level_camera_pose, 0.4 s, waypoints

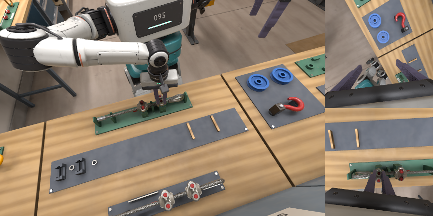R -32 556 345, 0 100 0, -100 0 -9, 19. L 345 347 551, 0 100 0, -6 0 -100, 128. Base. Camera 646, -4 87 48, 100 5 0
R492639336500600500400500491019 L586587388500600500494500400128 B500500500

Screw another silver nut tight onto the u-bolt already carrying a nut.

R492639336500600500403500523029
